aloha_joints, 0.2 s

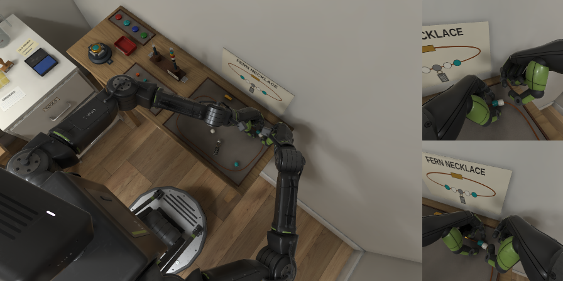R joints 51 37 -46 88 57 -63 45, 595 -144 943, -6 47 -88, 100 0 -6, 6, tips 18 32 106, 18 62 108, 6 43 74, -10 40 66, -21 39 59. L joints 75 13 -92 75 43 -38 91, 595 -110 920, 1 -56 -83, -100 5 -5, 16, tips 15 -25 124, 15 -68 126, 6 -43 73, -10 -41 63, -21 -39 59. Torso joints 444. Base. Camera 244 -186 1795, 23 20 -95, 65 -76 -1
[1.308, 0.221, -1.613, 1.318, 0.753, -0.663, 1.597, 0.17, 0.015, -0.025, 0.124, 0.015, -0.068, 0.126, 0.006, -0.043, 0.073, -0.010, -0.041, 0.063, -0.021, -0.039, 0.059, 0.898, 0.641, -0.797, 1.537, 1.003, -1.098, 0.791, 0.06, 0.018, 0.032, 0.106, 0.018, 0.062, 0.108, 0.006, 0.043, 0.074, -0.010, 0.040, 0.066, -0.021, 0.039, 0.059, 0.444, 0.000, 0.000, 0.000]

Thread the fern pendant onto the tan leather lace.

[1.364, 0.248, -1.625, 1.383, 0.796, -0.698, 1.555, 0.16, 0.014, -0.024, 0.124, 0.015, -0.067, 0.126, 0.006, -0.044, 0.074, -0.010, -0.041, 0.065, -0.021, -0.039, 0.059, 0.899, 0.641, -0.797, 1.538, 1.003, -1.098, 0.792, 0.06, 0.018, 0.032, 0.106, 0.018, 0.062, 0.108, 0.006, 0.043, 0.074, -0.010, 0.040, 0.066, -0.021, 0.039, 0.060, 0.444, 0.000, 0.000, 0.000]
